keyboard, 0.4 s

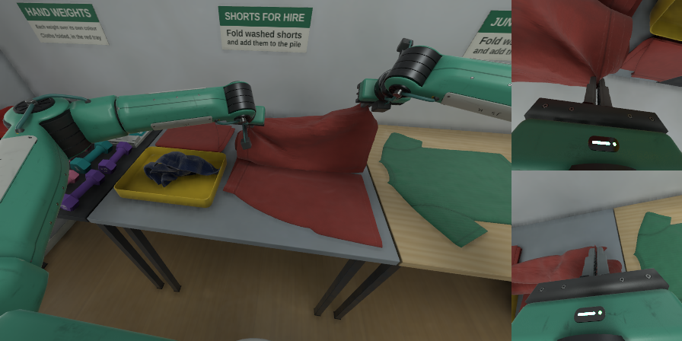R 326 280 583, 10 66 75, 99 0 -14, 3. L -20 369 619, 9 70 71, -99 0 13, 4. Base. Head 9 43. Camera 1343, 0 69 73, 100 0 0

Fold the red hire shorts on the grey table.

R> a3 f11 s25 i3 l1 x2 L> a1 f5 s14 i3 l1 x3
